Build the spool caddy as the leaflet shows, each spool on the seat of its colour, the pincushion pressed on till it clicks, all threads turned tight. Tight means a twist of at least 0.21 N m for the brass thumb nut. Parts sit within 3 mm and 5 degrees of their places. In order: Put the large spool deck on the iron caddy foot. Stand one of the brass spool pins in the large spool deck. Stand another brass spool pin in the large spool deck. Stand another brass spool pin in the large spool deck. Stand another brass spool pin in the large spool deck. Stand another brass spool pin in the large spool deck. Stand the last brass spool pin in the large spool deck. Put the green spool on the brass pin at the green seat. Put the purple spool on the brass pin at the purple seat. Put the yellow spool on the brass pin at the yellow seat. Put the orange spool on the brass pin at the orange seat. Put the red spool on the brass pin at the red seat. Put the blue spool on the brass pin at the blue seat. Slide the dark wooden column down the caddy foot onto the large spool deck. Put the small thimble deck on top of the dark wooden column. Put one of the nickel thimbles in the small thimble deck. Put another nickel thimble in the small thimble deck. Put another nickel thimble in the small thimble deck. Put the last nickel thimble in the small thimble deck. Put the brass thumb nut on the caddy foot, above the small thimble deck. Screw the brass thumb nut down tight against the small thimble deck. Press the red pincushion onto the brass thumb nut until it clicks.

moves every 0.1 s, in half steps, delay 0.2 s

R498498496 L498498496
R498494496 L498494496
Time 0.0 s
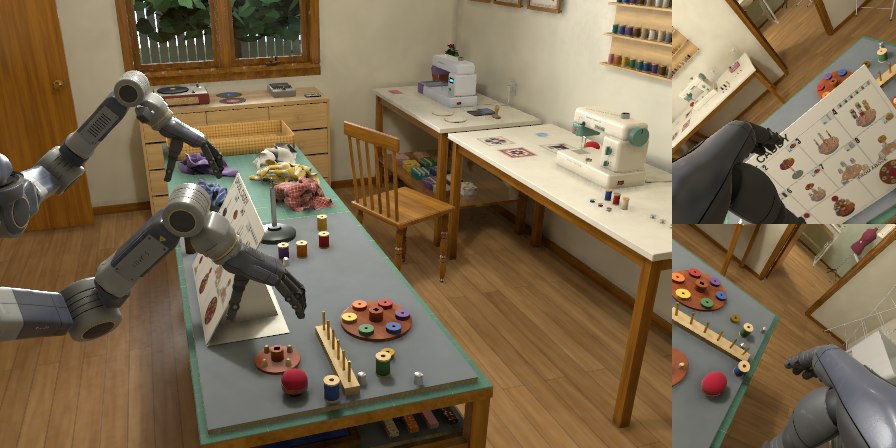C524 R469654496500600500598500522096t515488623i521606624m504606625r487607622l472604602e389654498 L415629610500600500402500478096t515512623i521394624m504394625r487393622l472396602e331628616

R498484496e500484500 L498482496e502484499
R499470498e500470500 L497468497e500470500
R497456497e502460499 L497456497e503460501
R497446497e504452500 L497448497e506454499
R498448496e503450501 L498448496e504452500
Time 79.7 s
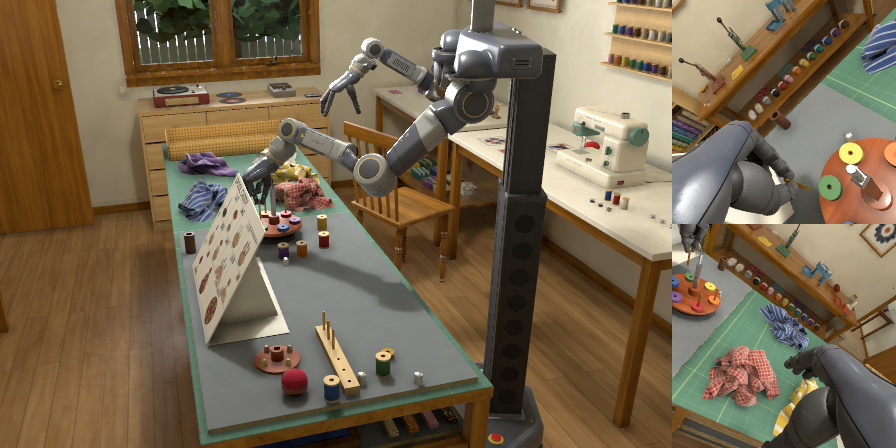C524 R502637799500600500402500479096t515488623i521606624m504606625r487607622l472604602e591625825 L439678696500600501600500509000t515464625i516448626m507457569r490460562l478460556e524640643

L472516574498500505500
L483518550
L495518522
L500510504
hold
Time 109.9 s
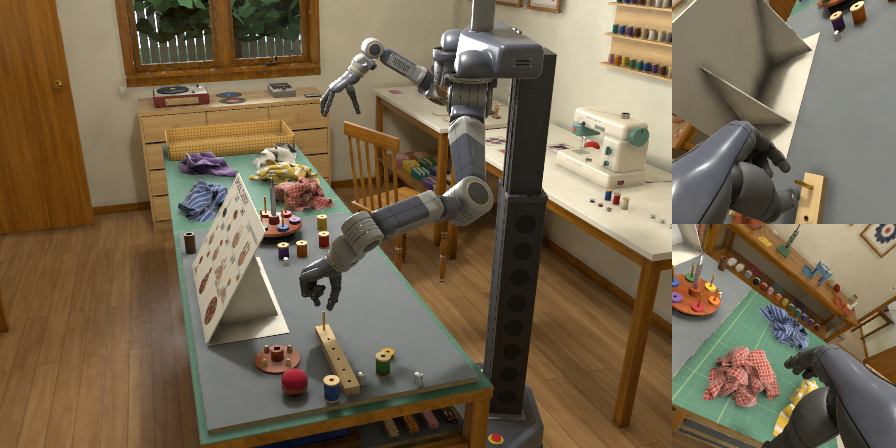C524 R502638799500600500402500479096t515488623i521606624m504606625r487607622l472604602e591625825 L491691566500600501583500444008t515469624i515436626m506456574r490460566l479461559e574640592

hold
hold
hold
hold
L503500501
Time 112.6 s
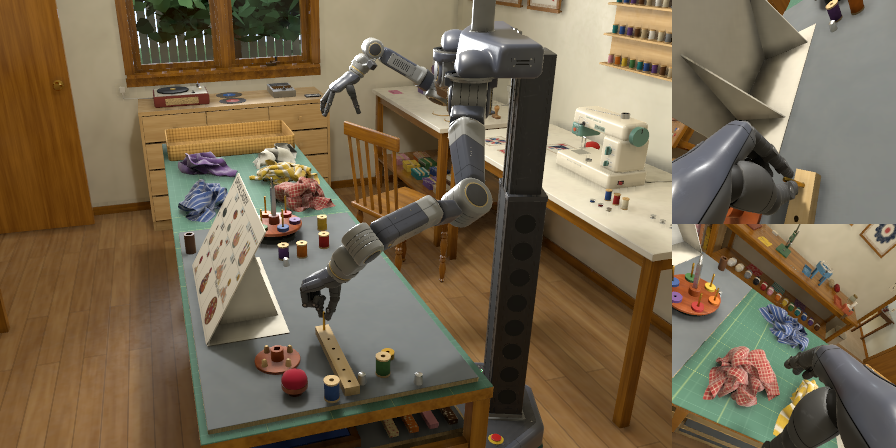C524 R502637799500600500402500479096t515488623i521606624m504606625r487607622l472604602e591625825 L492698567500600500583500444000t515463624i516445625m506456574r490460566l479461559e574642593

L502460508m500500497r499500498l500500498
L499466518
L497476532
L495486546
L491488561i501505499r500499499l500499499e512516512
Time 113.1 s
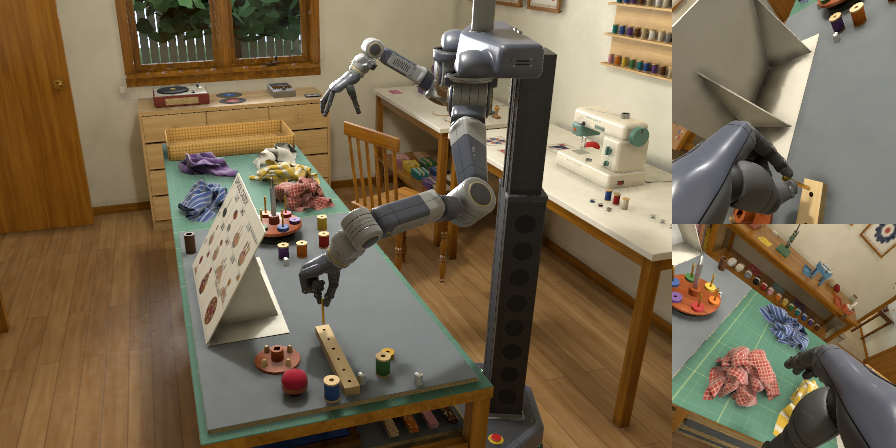C524 R502637799500600500402500479096t515488623i521606624m504606625r487607622l472604602e591625825 L491690571500600500583500444000t515462624i516445626m506456570r490460563l479461557e576642593

L487486576e512518512
L483486598502500499500e509524520
L481484617e503526525
L478484626e496524526
L477486627e488522523
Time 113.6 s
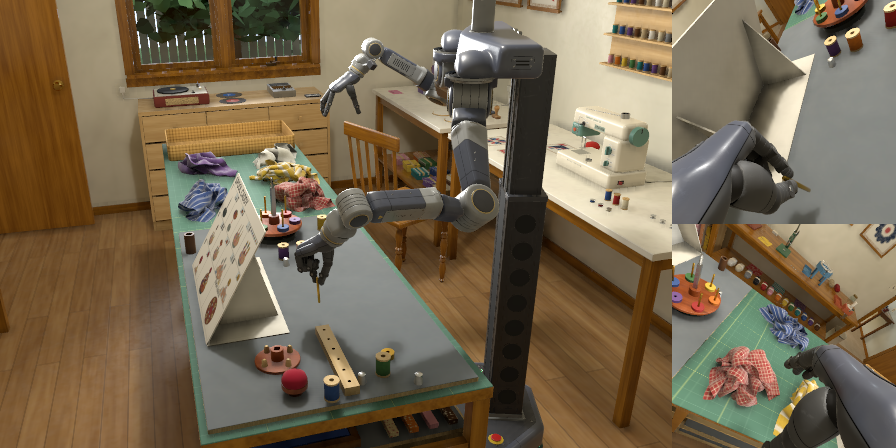C524 R502637799500600500402500479096t515488623i521606624m504606625r487607622l472604602e591625825 L487686595500600500583500444000t515462624i516445626m506456570r490459562l478460556e579648598

L478486625e481520522
L479488624e474516521
L478488626e465512520
L478490625e458508519
L478490625e449504519
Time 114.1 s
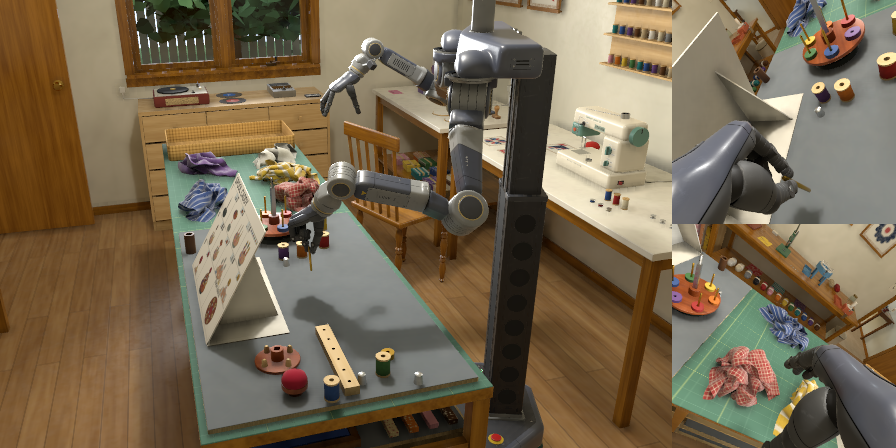C524 R502638799500600500402500479096t515488623i521606624m504606625r487607622l472604602e591625825 L480683630501600500583500444000t515462624i516445626m506456570r490459562l478460556e573653604

L478490625e442500522
L480490625502500499500e436496525
L479492624e430492530
L479494617e429490532
L482494609
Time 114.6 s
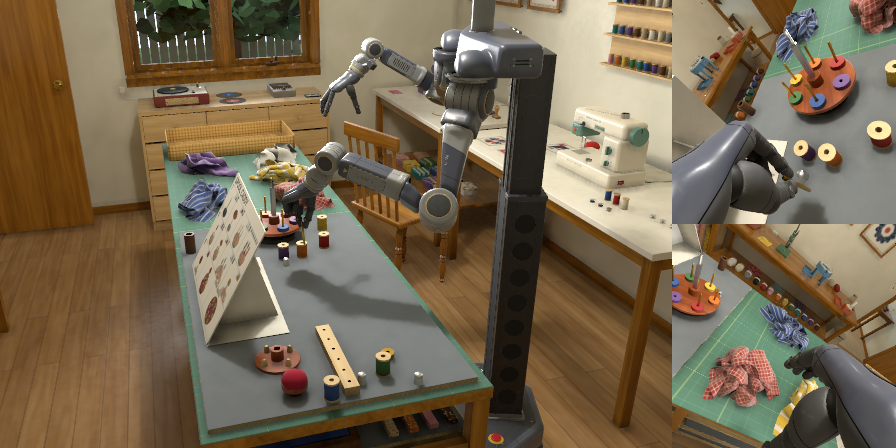C524 R502638800500600500402500479096t515488623i521606624m504606625r487607622l472604602e591625825 L474680664502600500583499444000t515462624i516445626m506456570r490459562l478460556e557652610

L487494583
L493496556
L493498538
L494498531
L499498516
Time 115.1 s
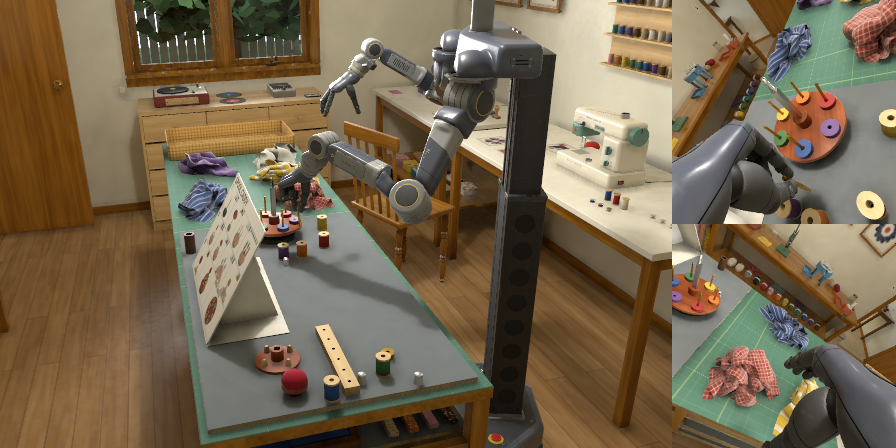C524 R502638800500600500402500479096t515488623i521606624m504606625r487607622l472604602e591625825 L470680686502600501583499444000t515462624i516445626m506456570r490459562l478460556e544650618

L502498504
hold
hold
hold
hold
L503500497
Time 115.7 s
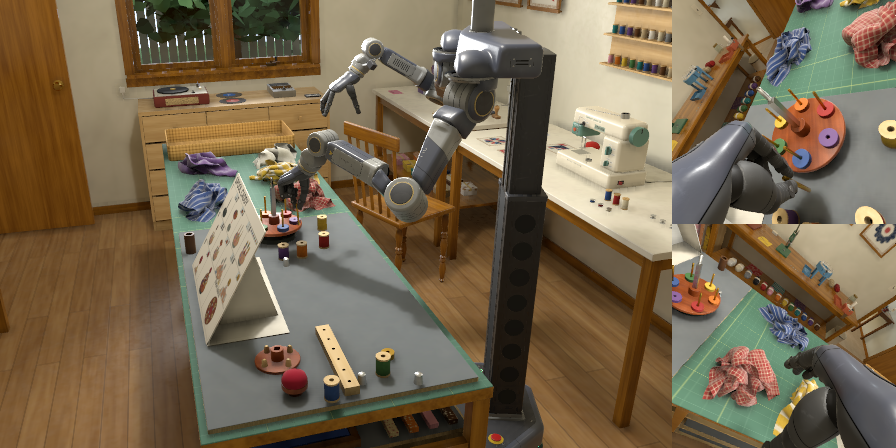C524 R502638800500600500402500479096t515488623i521606624m504606625r487607622l472604602e591625825 L469679688501600501583499444000t515462624i516445626m506456570r490459562l478460556e543650619

L502500495
hold
hold
hold
L495502537502500504500
L489504577503500507500e464492536
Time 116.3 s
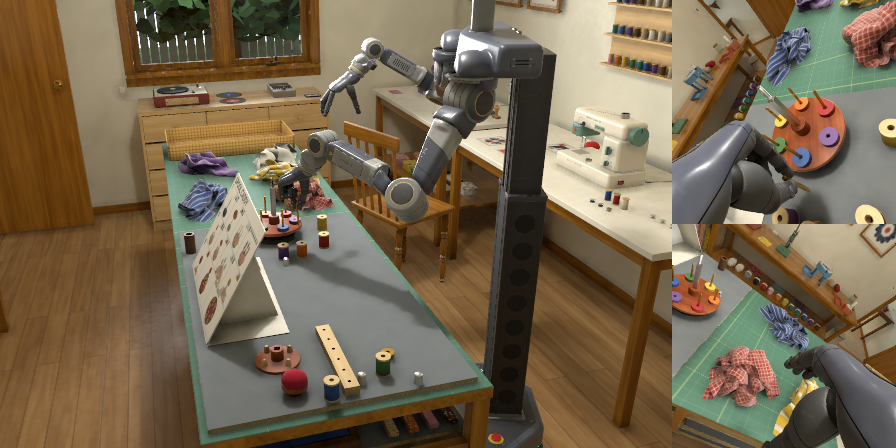C524 R502638800500600500402500479096t515488623i521606624m504606625r487607622l472604602e591625825 L469680688501600501583499444000t515462624i516445626m506456570r490459562l478460556e543650619

L486506594503500507500
L485508588504500509500
L492512561
L500514529
L501510506
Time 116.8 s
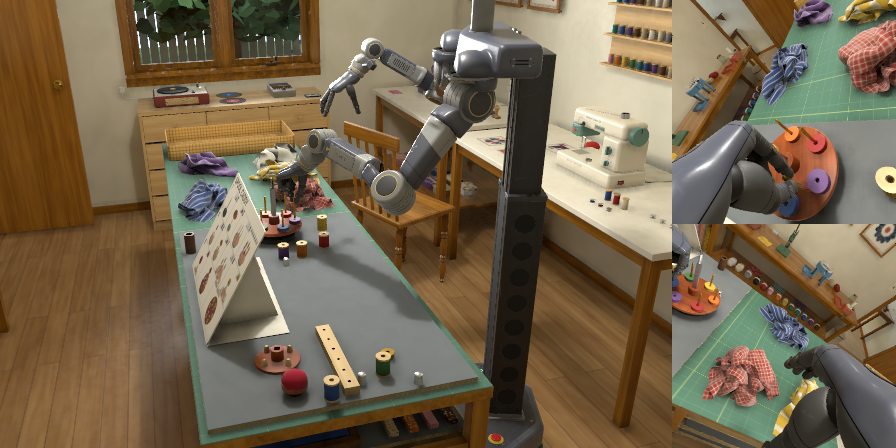C524 R502638800500600500402500479096t515488623i521606624m504606625r487607622l472604602e591625825 L466682709496600503583506444000t515462624i516445626m506456570r490459562l478460556e535649630

hold
L501500497501500502500
hold
hold
L504498498
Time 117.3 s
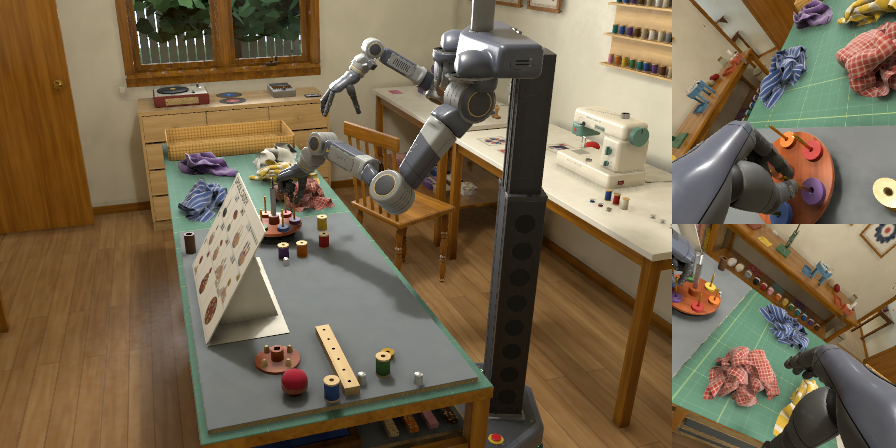C524 R502638800500600500402500479096t515488623i521606624m504606625r487607622l472604602e591625825 L465684710495600504583507444000t515462624i516445626m506456570r490459562l478460556e535649631

hold
hold
L501500497
L502504499
L502510499
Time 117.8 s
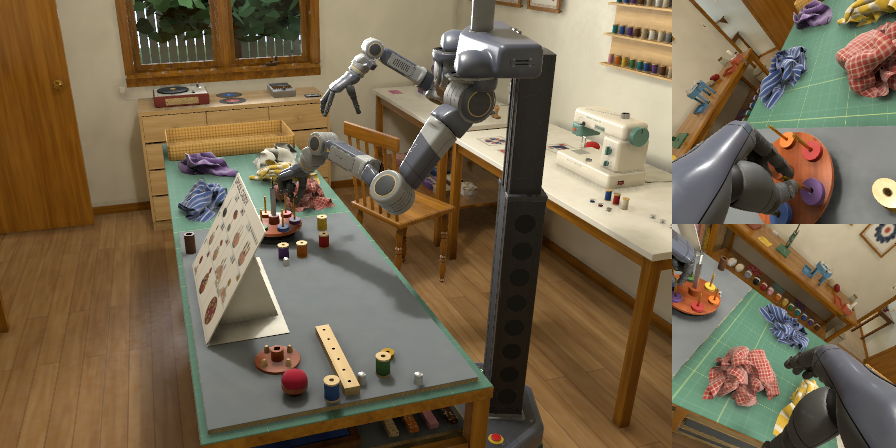C524 R502638800500600500402500479096t515488623i521606624m504606625r487607622l472604602e591625825 L465684710495600504583507444000t515462624i516445626m506456570r490459562l478460556e535649631

L504514498
L504512498
L503508497
L501504497
hold
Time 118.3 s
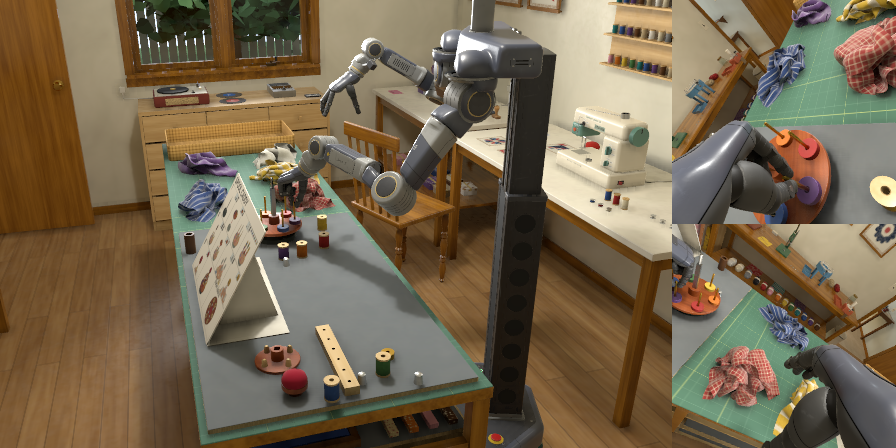C524 R502638800500600500402500479096t515488623i521606624m504606625r487607622l472604602e591625825 L466687711495600504583507444000t515462624i516445626m506456570r490459562l478460556e536651631

hold
hold
L504498498500498500500t501498499i500503499
Lt500501500i500501500
Lt500502500i500498500
L501498497t500502500i500497500
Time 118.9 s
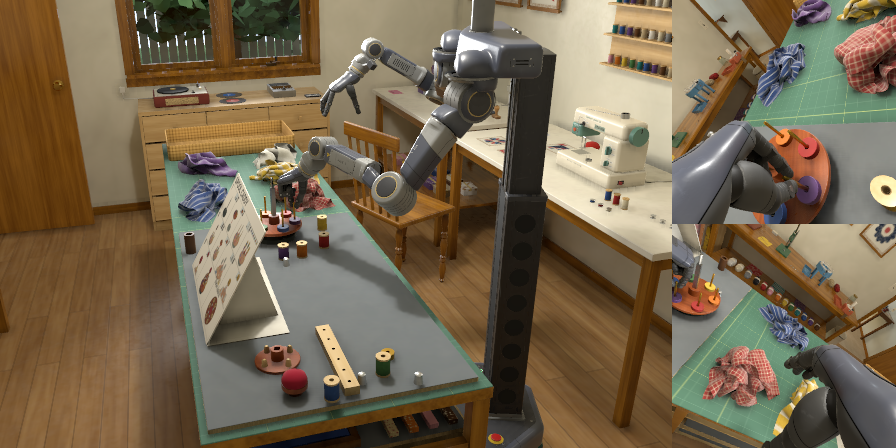C524 R502638800500600500402500479096t515488623i521606624m504606625r487607622l472604602e591625825 L466687711495600504583507445000t515462624i516445626m506456570r490459562l478460556e536651632

L501498497501502502500t500503500i500496500
L501494497t500507500i499492500m500500501r500500501l500500501
L504478498t500505500m500500502r500500502l500500502
L502464499l501501503e485484496
L501474497m500500502r500500502
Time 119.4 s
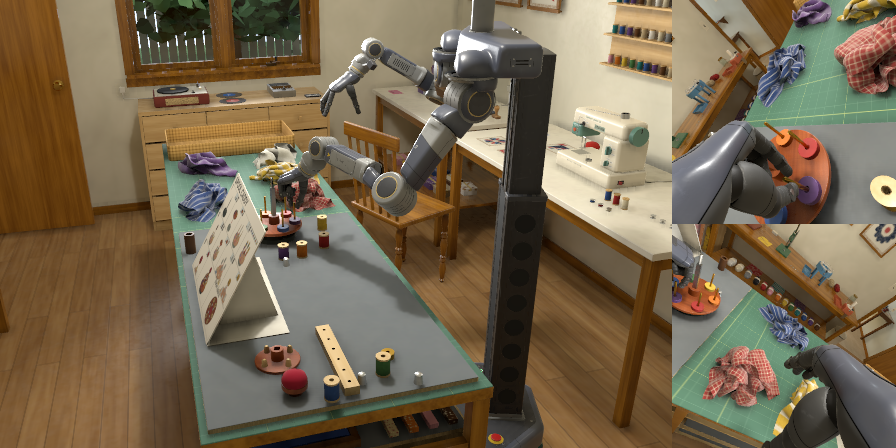C524 R502638800500600500402500479096t515488623i521606624m504606625r487607622l472604602e591625825 L466686711494600504583507444005t515468625i516439626m506456570r490459562l478460556e536650631

Lm500500502r500500502
L503498497m500500502l500500501
Lm500500502
Lr500501501
Lt500505501i500494501m500500505
Lt500517502i500480502m499496521
Lt500532501i502469501m498475543
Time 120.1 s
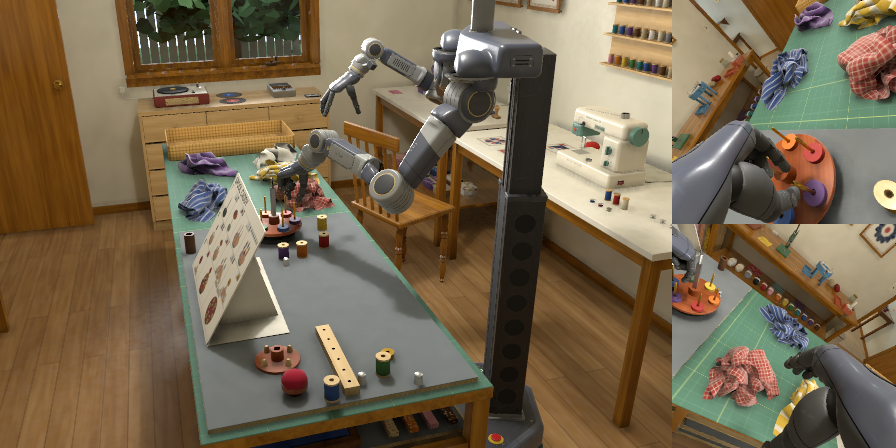C524 R502638800500600500402500479096t515488623i521606624m504606625r487607622l472604602e591625825 L466682711494600504583507444009t515470625i516435626m506456575r490460566l478461559e535649631

Lt500536498i506468498m498449545
Lt500527496i506477496m500447529
Li506488497m502460509
Lm502480500
hold
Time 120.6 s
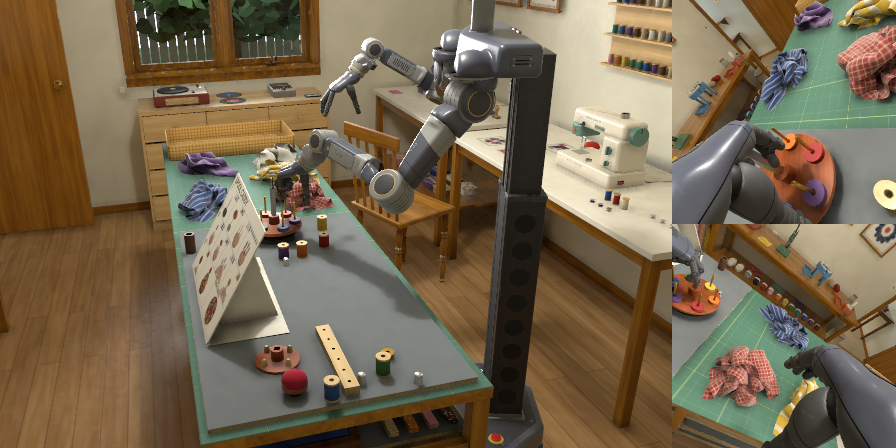C524 R502638800500600500402500479096t515488623i521606624m504606625r487607622l472604602e591625825 L466682711494600504583507444091t515509624i521398625m505407626r490460566l478461559e535649631

hold
Lm500499500
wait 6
L505496498500498500500t501499501i500501500m500502500
L526488486500490500500t500485502i500509501m500510500
L551482468500478500500t500483502i500512501m500513500
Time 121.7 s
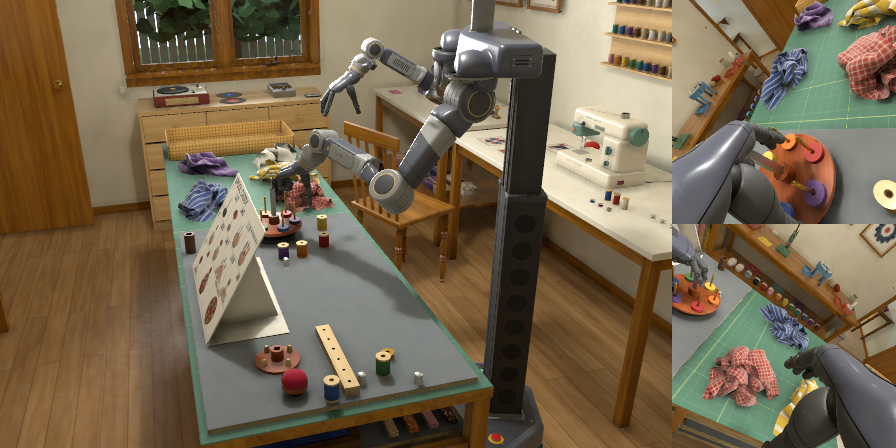C524 R502638800500600500402500479096t515488623i521606624m504606625r487607622l472604602e591625825 L466682711494600504583507445096t515512623i523394624m506393625r490460566l478461559e535649631

L568484438499468498500i500514500m500513500
L573490410499462498500t500491499i500512500m500512500e582544472
L569496391499458498500t500490499i500512500m500512500e599546477
L564502385499458498500t500488499i501513500m500512500e610544491
L557506388498460496500t500494500i500506500m500511500e613540508
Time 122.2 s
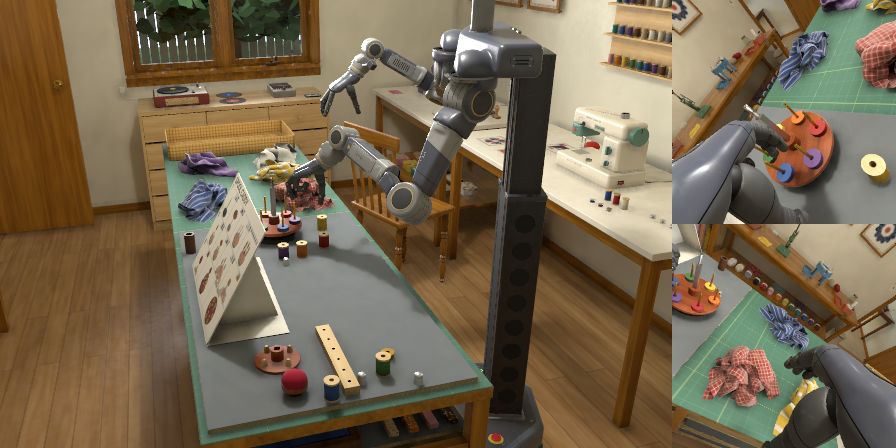C524 R502638800500600500402500479096t515488623i521606624m504606625r487607622l472604602e591625825 L480678695493600503595507468066t515493625i523412625m506411625r490460566l478461559e554660625

L551508395498462496500t500496500i500505500m500505500e612538534
L540506418499470498500t500501500i500501500m501500500e597532559
L527504444499480498500t500497500i500503500m500499500r500499498l501500499e570524571
L519504460499486498500t500498500m500502500r500499500l501500500e553516588
L515502465499488498500t500497500r500500499l500500499e551510631
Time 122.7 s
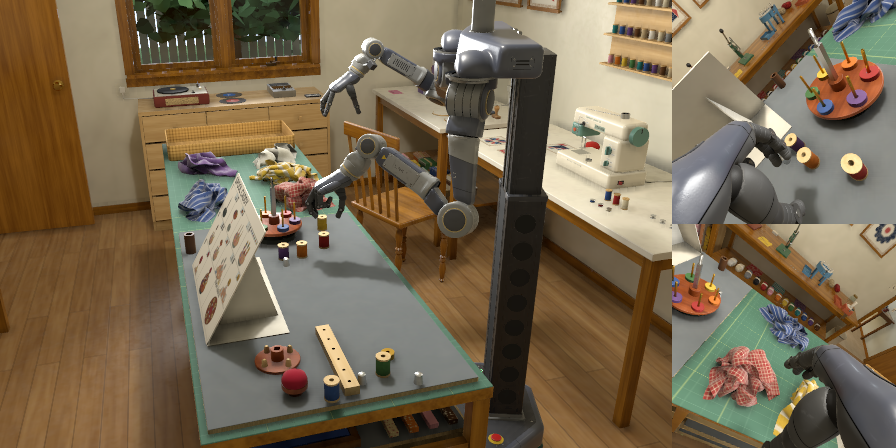C524 R502637800500600500402500479096t515488623i521606624m504606625r487607622l472604602e591625825 L493679669494600501600506501048t515485624i524422625m506421625r490460566l478461559e583669637

L517502464497488499500t500500501m500501500r500500501l500500501e542498639
L518502463497486499500m500501500e529490601
L520504458500484500500r500500501e523488564
L529506423500474500500e521486561
L541510391499464498500t500499499e515484561
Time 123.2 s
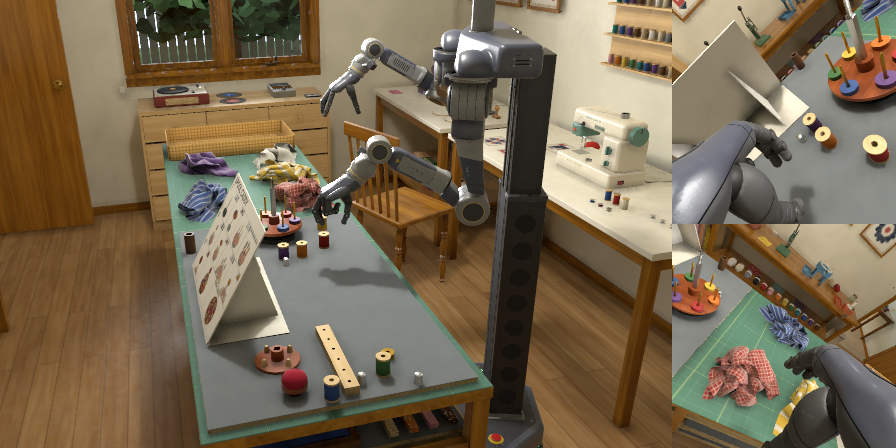C524 R502638800500600500402500479096t515488623i521606624m504606625r487607622l472604602e591625825 L497680659495600500599505514044t515483625i523424625m506423625r490460566l479461560e593669666

L546512378499458498500
L546512378500456500500
L543512377500458500500
L540512376499458498500
L539514374501456497500e472514467
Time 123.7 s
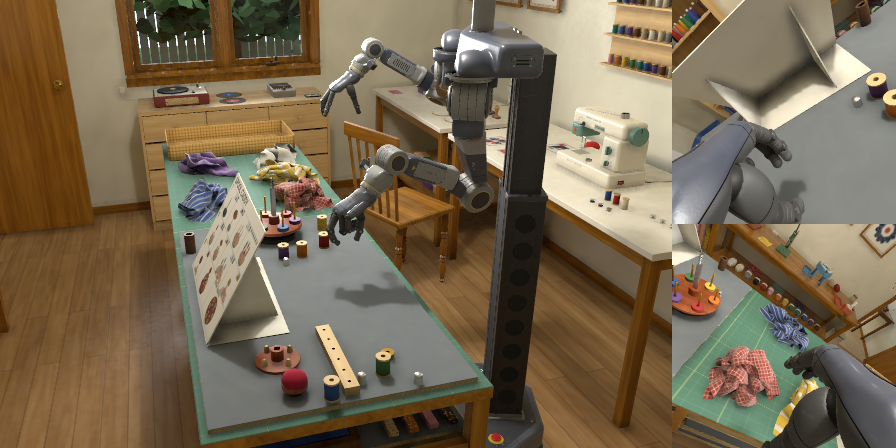C524 R502638800500600500402500479096t515488623i521606624m504606625r487607622l472604602e591625825 L508683630496600499588504548043t515482624i523424625m506424625r490460566l479461560e593666675

L538516377502456499500e475516454
L538514375499458498500e487516433
L536512376499458498500
L533514375500458500500
L532516373500456500500
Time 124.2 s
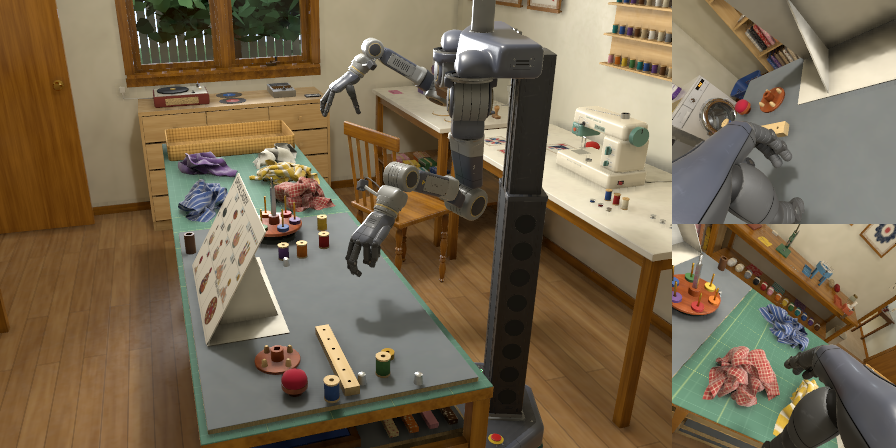C524 R502638800500600500402500479096t515488623i521606624m504606625r487607622l472604602e591625825 L518687595499600498562502579043t515482624i523424625m506424625r490460566l479461560e588670660

L529514375500458500500
L527514376500458500500
L522516375500458500500
L518516375500458500500e488476398
L508514378500458500500
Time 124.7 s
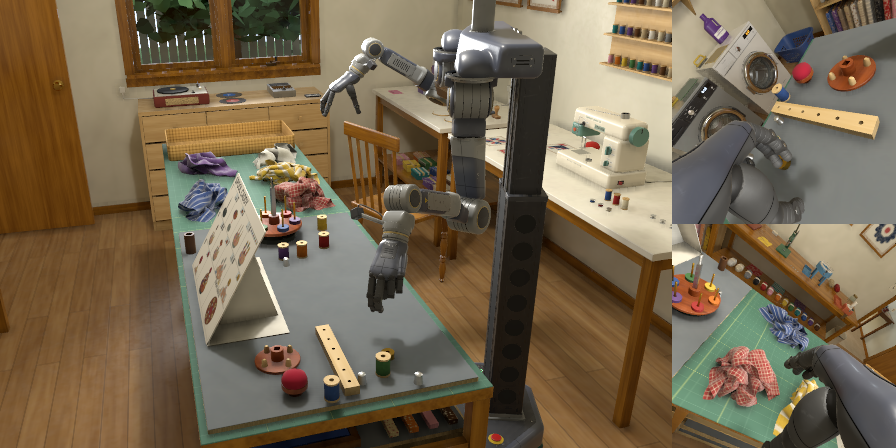C524 R502638800500600500402500479096t515488623i521606624m504606625r487607622l472604602e591625825 L525692561499600499525501597043t515482624i523424625m506424625r490460566l479461560e585669634

L500514388500462500500
L485510419500472500500
L478506453500482500500
L485502481497490499500
hold
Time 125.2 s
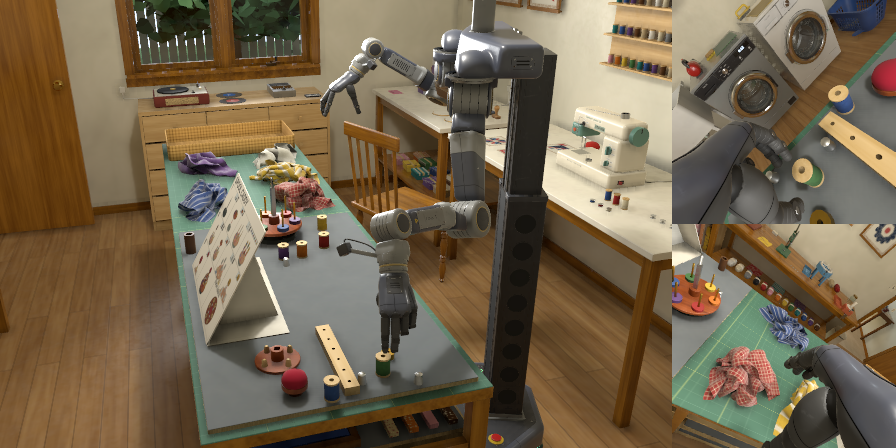C524 R502637799500600500402500479096t515488623i521606624m504606625r487607622l472604602e591625825 L525695532500600501492499600043t515482624i523424625m506424625r490460566l479461560e577659612

hold
hold
hold
L502500499
hold
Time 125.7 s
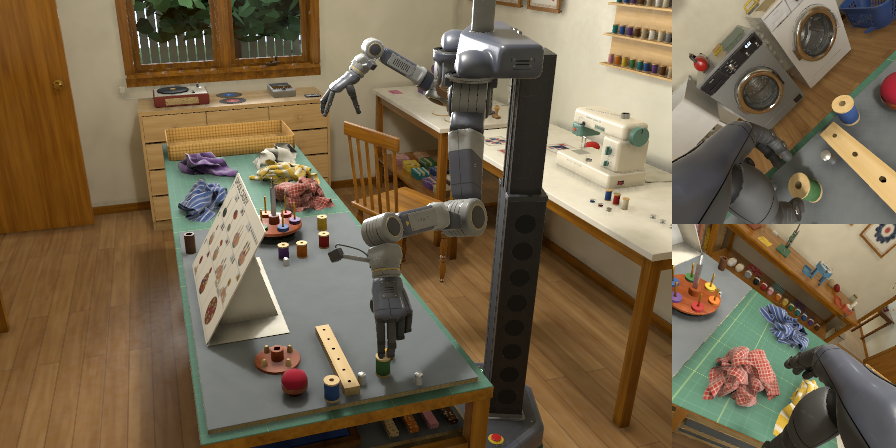C524 R502637799500600500402500479096t515488623i521606624m504606625r487607622l472604602e591625825 L523696531500600500489500599043t515482624i523424625m506424625r490460566l479461560e576659612

L501502502
hold
hold
hold
L503514501
L503532501
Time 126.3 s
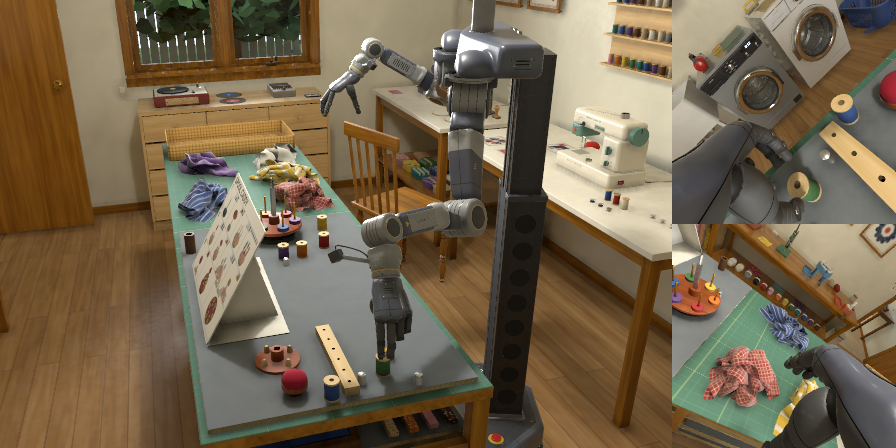C524 R502637799500600500402500479096t515488623i521606624m504606625r487607622l472604602e591625825 L523696531500600500489500599043t515482624i523424625m506424625r490460566l479461560e576659612

L503538503
L503534503
L503522501
hold
hold
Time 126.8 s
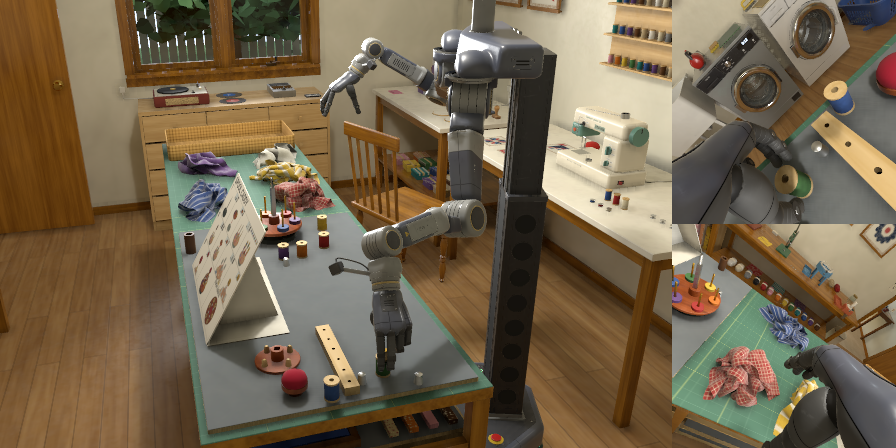C524 R502637799500600500402500479096t515488623i521606624m504606625r487607622l472604602e591625825 L524705532500600500489500599043t515482624i523424625m506424625r490460566l479461560e576660614

hold
L503498501
Lt500496500i500504500m500504500
Li500505500m500505500
Lt500496500i500505500
Lt500496500i500505500m500505500
Li500505500m500504500
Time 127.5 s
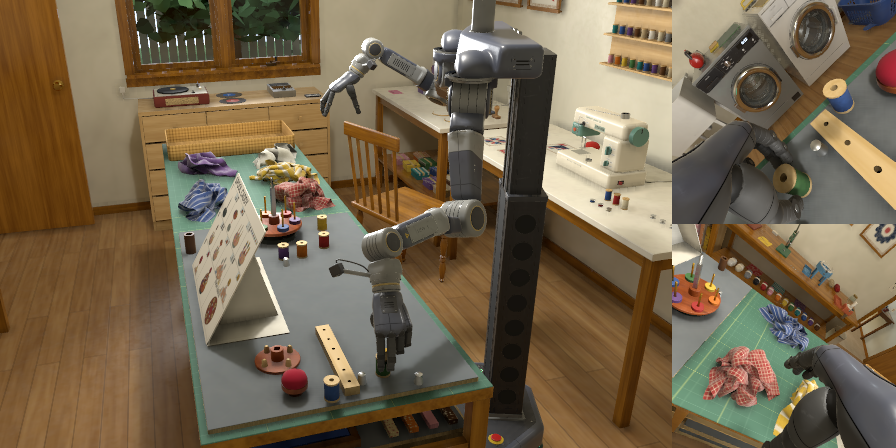C524 R502637799500600500402500479096t515488623i521606624m504606625r487607622l472604602e591625825 L524705532500600500489500599035t515479624i523429625m506428625r490460566l479461560e577660614

Lt500497500i500505500m500505500
Lt500497500i500505500m500505500
Lt500496500i500505500m500505500
Lt500501500i500500499m500505500
Lt501495499i500502499m500501499r500500499l500500499
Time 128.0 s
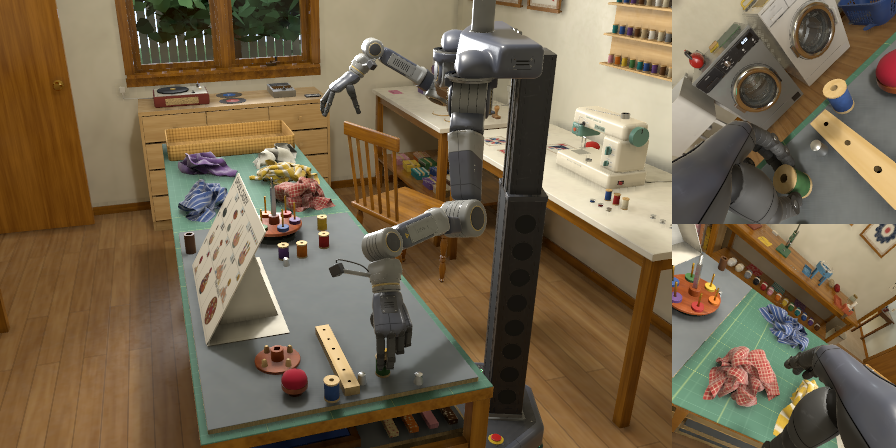C524 R502637799500600500402500479096t515488623i521606624m504606625r487607622l472604602e591625825 L524704532500600500489500599027t515476624i524434626m506435625r490460566l479461560e577660614

Lt501489497i499505498m500503498r500500497l500500497
Lt501486497i499506499m500503498l501500497
L500496504501502502500t501490498i499505499r500500497
L492478521501508502500i499506499r500500497l501499498
L482460541500514500500l501500498
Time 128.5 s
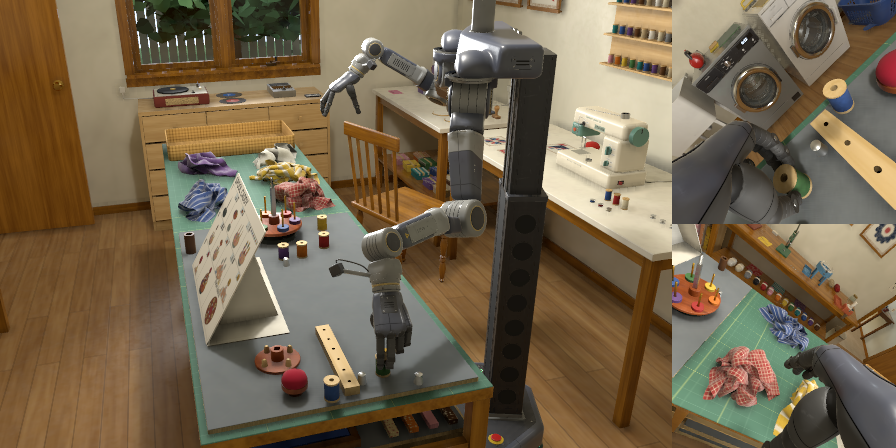C524 R502637799500600500402500479096t515488623i521606624m504606625r487607622l472604602e591625825 L523704532500600500490500599025t515475624i524434625m506435625r490460563l479461557e577661614

L464458576499526498500r500500497l500500498e512514525
L450464602500534500500t501489498i499507498m500505498r500500497l500500498
L446470613500538500500t501487497i499508498l500500498
L443472616502540499500m500506498r500499497l500499498
L445474615502538499500l500499498
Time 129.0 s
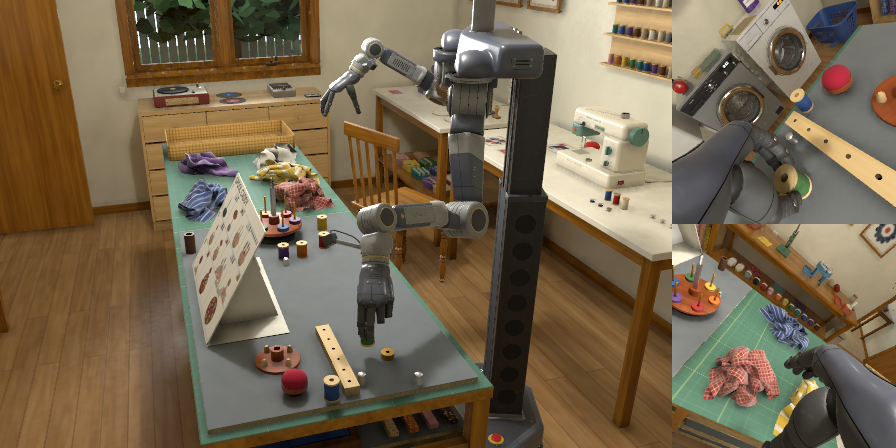C524 R502637799500600500402500479096t515488623i521606624m504606625r487607622l472604602e591625825 L513694554500600499515501599025t515475624i523435625m506435625r490460559l479460554e579665623

L444474613502538499500e502508523
L444476613500538500500e500504513
L444476613500538500500r500499499l500499499
L444476613503540501500
L444474613503540501500
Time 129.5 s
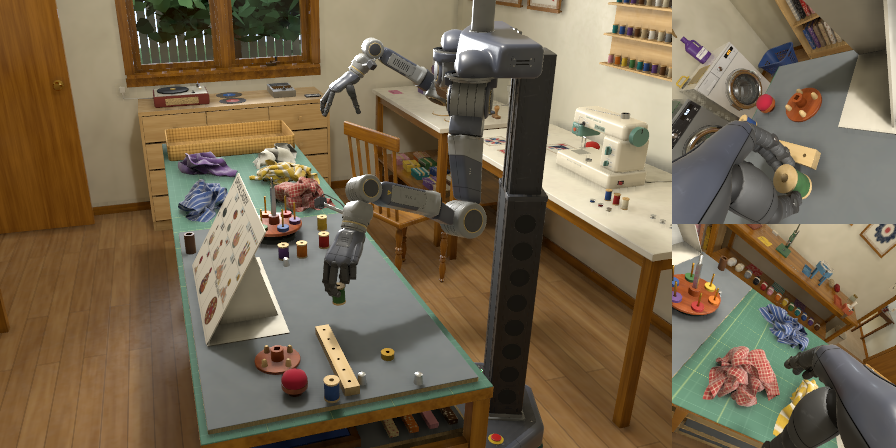C524 R502638800500600500402500479096t515488623i521606624m504606625r487607622l472604602e591625825 L497687585500600499549501587024t515475624i524435625m507435625r490459557l478459552e579667630

L444474613500538500500r499499499
L444476613500538500500e466488478
L444476613503538501500e459484473
L446476613502538499500e449482475
L446476613500538500500e440478479
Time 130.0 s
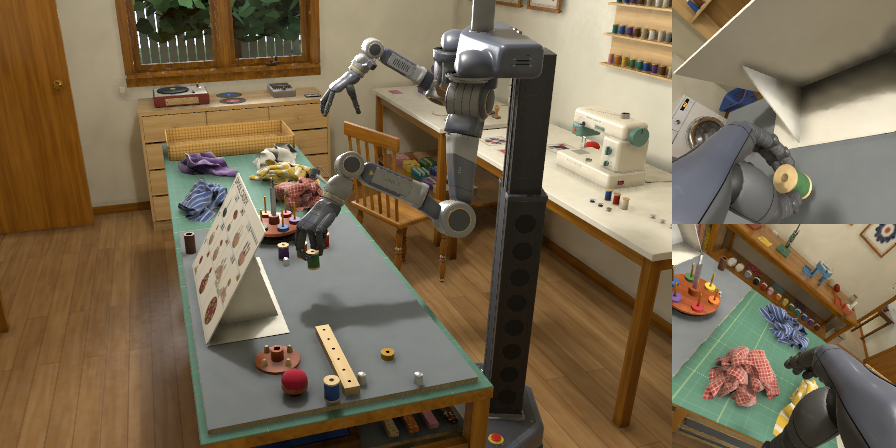C524 R502638800500600500402500479096t515488623i521606624m504606625r487607622l472604602e591625825 L481681617500600499578501563024t515475624i524435625m507435625r490458556l478458551e571665626

L444476613501538502500e433474482
L444476613503538501500
L444476613503538501500
L444476613501538502500
L446476613501538502500
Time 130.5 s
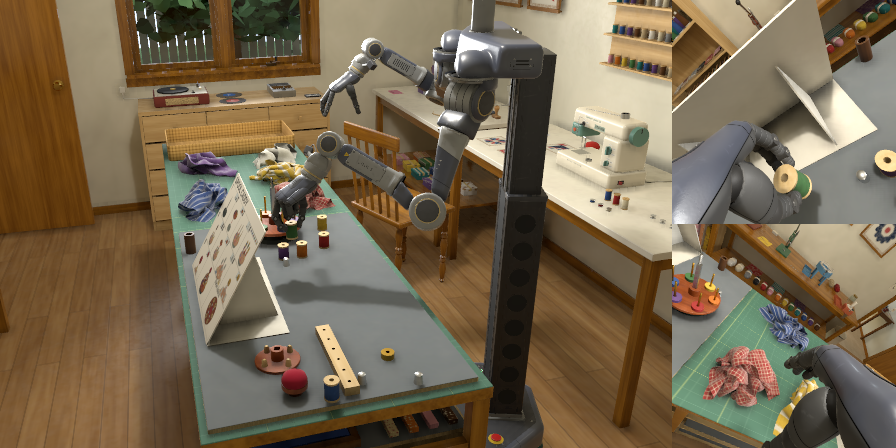C524 R502638800500600500402500479096t515488623i521606624m504606625r487607622l472604602e591625825 L465674649500600499595500531024t515475624i524435625m507435625r490458556l478458551e552658623

L445476611503538501500e421452520
L443476612503538501500e422448527
L443476612501538502500
L444478609501538502500
L454482591501532502500
